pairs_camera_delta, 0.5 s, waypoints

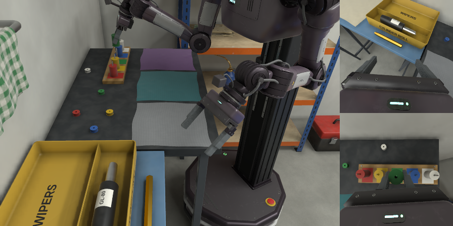R -249 -337 1307, -44 76 48, -12 -58 80, 35. L 72 63 750, -64 75 15, -45 -53 72, 110. Base. Camera 1422, 1 -81 -58

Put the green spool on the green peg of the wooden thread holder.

R: position x=+0 y=+10 z=+8 grip=-3 | L: position x=+0 y=+0 z=+0 | base forward=+0 left=+0 turn_left=+0.0
